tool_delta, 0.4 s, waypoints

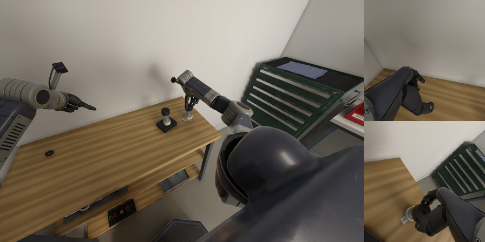R 50 499 656, -13 98 -14, 59 19 78, 43, tips 15 15 124, 24 73 125, 5 73 125, -10 42 56, -22 42 51. L -420 329 435, 31 82 48, 86 -3 -51, 37, tips 15 -11 125, 15 -82 125, 7 -43 74, -10 -40 66, -21 -39 59. Base. Head -41 44. Camera 605, 0 70 72, 100 0 0

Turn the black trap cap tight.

R498498501501517590485t503534491i498483496m500482494r500500501l500500500 L500500500500500500501t500500500i500500500m500500500r500499499l500500500 B500500500
